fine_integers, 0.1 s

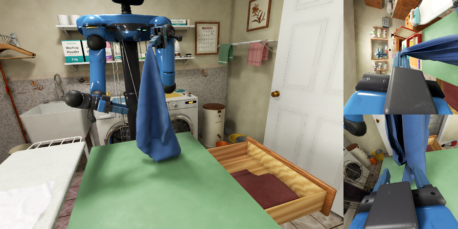R 535 -101 457, -5 94 -35, 100 6 0, 64. L 568 58 753, 78 -54 -30, -25 17 -95, 4. Base. Camera 1389 -111 697, -91 27 -32, 29 95 -4
53540,-10113,45686,-14171,-15023,-9870,6447,56817,5833,75317,-10107,19215,-14041,382,0,0,0

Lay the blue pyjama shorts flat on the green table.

53516,-10116,45700,-14170,-15024,-9872,6447,56778,5832,75376,-10106,19198,-14067,619,-8,0,0
